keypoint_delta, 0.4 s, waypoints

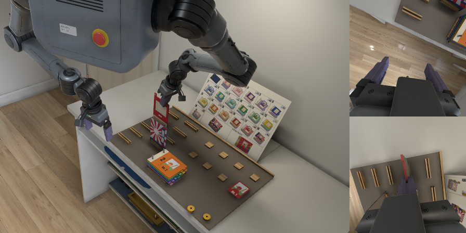R 29 921 1317, -21 95 23, 73 0 68, 4. L -217 888 1048, 9 99 14, 83 0 -56, 94. Base. Camera 1053, 5 60 80, 100 -8 0

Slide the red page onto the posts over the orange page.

R500485499502501503496501497 L500500500 B500500500
